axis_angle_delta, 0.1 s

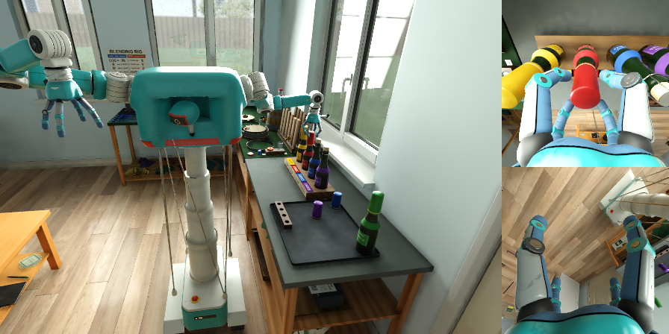R 366 -317 548, 0 0 -100, 0 100 0, 126, tips 0 -73 123, 72 0 123, 0 72 123, -72 0 123. L -259 662 271, -1 -1 -100, 71 71 -1, 57, tips 0 36 123, 35 0 123, 0 -35 123, -35 0 123. Base. Camera 1194 75 793, -89 14 -44, 15 99 2

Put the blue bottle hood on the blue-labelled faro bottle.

right position: 0.0 0.0 0.0; thumb: 0.0 0.0 0.0; index: 0.0 0.0 0.0; middle: 0.0 0.0 0.0; ring: 0.0 0.0 0.0
left position: 0.0 0.0 0.3; gripper: 5.8; thumb: 0.0 0.0 0.0; index: 0.0 0.0 0.0; middle: 0.0 0.0 0.0; ring: 0.0 0.0 0.0
base: 0.0 0.0 0.0
